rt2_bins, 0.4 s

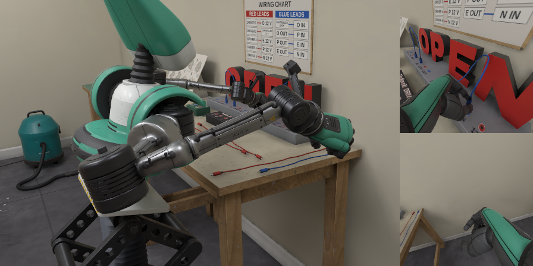R 349 -418 252, 33 61 -72, 87 -49 -1, 11, tips 15 28 124, 15 66 125, 6 44 74, -10 40 66, -22 39 59. L 741 323 103, 66 -33 -67, -50 -87 -7, 2, tips 14 -34 124, 16 -57 126, 7 -45 65, -10 -42 58, -22 -42 52. Base. Camera -262 -1087 578, 40 86 -31, 90 -44 -6

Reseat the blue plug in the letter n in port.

0 128 128 128 128 128 128 224 128 128 128 128 128 128 128 128 128 128 128 128 128 128 128 132 126 114 129 129 128 255 128 128 128 128 127 129 128 128 126 128 128 127 129 128 127 128 128 128
